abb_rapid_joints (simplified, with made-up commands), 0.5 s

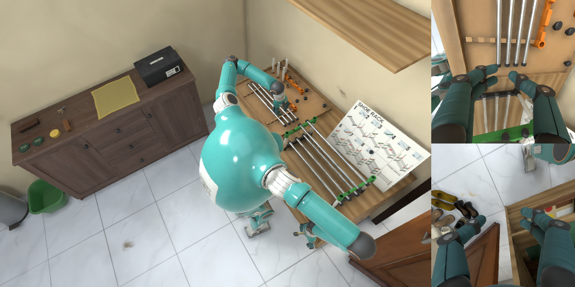R joints 51 86 -118 124 13 -34 26, 124 -393 636, -1 2 -100, 34 94 2, 59, tips 0 -39 145, 12 37 146, -12 37 146. L joints 67 77 -64 130 -112 77 71, 404 246 867, 22 0 -98, 98 -1 22, 18, tips 0 18 146, 12 -17 146, -12 -17 146. Torso joints 463. Base. Camera -267 -527 2115, 14 53 -84, 88 -46 -14
T_ROB_R: MoveAbsJ [50.7,85.7,-117.8,124.2,13.3,-34.4,25.8], v10, fine, tool0;
T_ROB_R: g_MoveTo 59.1;
T_ROB_R: Set_thumb [0.0,-38.7,145.3];
T_ROB_R: Set_index [11.5,37.5,146.3];
T_ROB_R: Set_middle [-11.5,37.5,146.3];
T_ROB_L: MoveAbsJ [67.4,76.7,-63.9,129.6,-112.4,76.7,70.8], v10, fine, tool0;
T_ROB_L: g_MoveTo 17.5;
T_ROB_L: Set_thumb [0.0,18.0,145.5];
T_ROB_L: Set_index [11.5,-16.8,146.3];
T_ROB_L: Set_middle [-11.5,-16.6,146.5];
Set_torso [463.3];
Set_base [0.0,0.0,0.0];

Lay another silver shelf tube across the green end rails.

T_ROB_R: MoveAbsJ [50.8,85.6,-117.8,124.2,13.4,-34.4,25.8], v10, fine, tool0;
T_ROB_R: g_MoveTo 59.7;
T_ROB_R: Set_thumb [0.0,-39.0,145.3];
T_ROB_R: Set_index [11.5,37.8,146.3];
T_ROB_R: Set_middle [-11.5,37.8,146.3];
T_ROB_L: MoveAbsJ [54.5,90.2,-67.4,124.9,-120.4,55.1,60.4], v300, fine, tool0;
T_ROB_L: g_MoveTo 17.2;
T_ROB_L: Set_thumb [0.0,17.4,145.1];
T_ROB_L: Set_index [11.5,-16.9,146.3];
T_ROB_L: Set_middle [-11.5,-16.8,146.4];
